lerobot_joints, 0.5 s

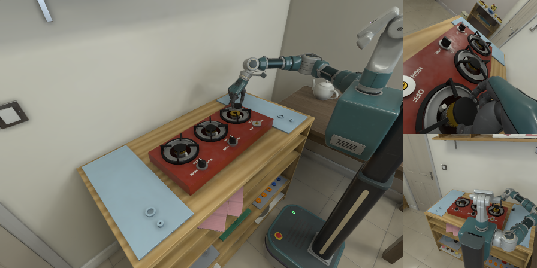R joints 92 31 -88 82 113 -62 -38, 576 20 991, 0 0 -100, 10 100 0, 33, tips 15 14 124, 15 79 125, 6 45 62, -10 42 56, -22 42 51. Torso joints 657. Base. Camera 15 861 1558, 57 -55 -61, -72 -69 -4
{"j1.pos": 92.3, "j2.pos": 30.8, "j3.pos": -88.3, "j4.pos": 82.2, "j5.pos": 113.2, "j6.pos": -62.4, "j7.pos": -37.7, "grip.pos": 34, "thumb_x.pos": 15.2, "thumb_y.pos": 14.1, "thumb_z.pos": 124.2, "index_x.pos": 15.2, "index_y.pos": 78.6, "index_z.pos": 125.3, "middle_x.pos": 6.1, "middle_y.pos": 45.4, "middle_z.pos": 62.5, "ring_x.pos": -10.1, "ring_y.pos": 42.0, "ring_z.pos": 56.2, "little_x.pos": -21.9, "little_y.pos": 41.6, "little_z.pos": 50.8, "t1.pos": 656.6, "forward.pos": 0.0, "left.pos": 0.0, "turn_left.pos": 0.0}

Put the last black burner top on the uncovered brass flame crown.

{"j1.pos": 90.0, "j2.pos": 29.9, "j3.pos": -88.6, "j4.pos": 81.5, "j5.pos": 111.5, "j6.pos": -60.4, "j7.pos": -38.3, "grip.pos": 19, "thumb_x.pos": 16.4, "thumb_y.pos": 29.1, "thumb_z.pos": 122.1, "index_x.pos": 16.4, "index_y.pos": 63.9, "index_z.pos": 123.3, "middle_x.pos": 6.1, "middle_y.pos": 45.4, "middle_z.pos": 62.4, "ring_x.pos": -10.6, "ring_y.pos": 41.5, "ring_z.pos": 56.9, "little_x.pos": -21.5, "little_y.pos": 41.6, "little_z.pos": 50.7, "t1.pos": 656.7, "forward.pos": 0.0, "left.pos": -0.1, "turn_left.pos": 0.0}
